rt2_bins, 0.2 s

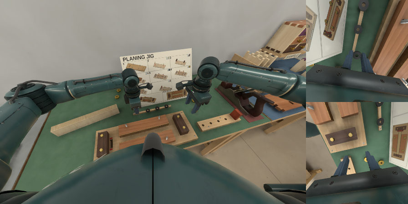R 423 -187 116, 0 1 -100, 96 27 1, 50. L 448 90 60, 1 0 -100, -96 -26 -1, 25. Base. Head 0 49. Camera 108 0 510, 66 0 -75, 0 -100 0

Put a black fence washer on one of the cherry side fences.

0 149 152 117 128 128 128 162 99 137 141 128 128 128 254 128 128 128 128 128
